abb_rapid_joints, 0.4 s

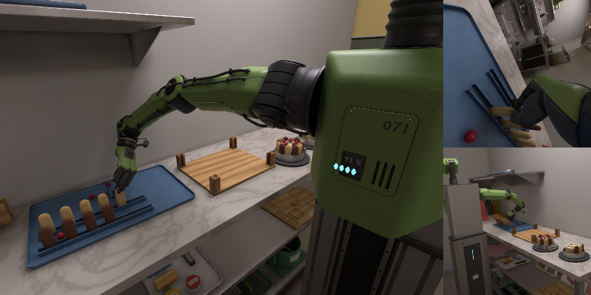R joints -53 87 39 84 3, 268 -655 906, 57 -7 -82, 12 99 0, 0, tips 15 36 124, 17 57 125, 7 44 68, -10 41 59. Torso joints 700. Base. Camera 452 66 1323, -62 -68 -39, -73 69 -3
MoveAbsJ [-53.4,87.0,39.4,83.5,3.1], vmax, fine, tool0;
g_MoveTo 0.0;
Set_thumb [15.2,36.3,123.8];
Set_index [16.6,56.7,125.3];
Set_middle [6.6,44.2,67.7];
Set_ring [-10.2,40.7,59.0];
Set_torso [699.7];
Set_base [0.0,0.0,0.0];

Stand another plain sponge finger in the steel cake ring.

MoveAbsJ [-53.5,86.9,39.7,83.0,2.9], vmax, fine, tool0;
Set_thumb [15.9,44.9,121.5];
Set_index [17.9,47.9,122.3];
Set_middle [6.6,44.3,63.6];
Set_ring [-10.2,42.3,56.0];
Set_torso [734.1];
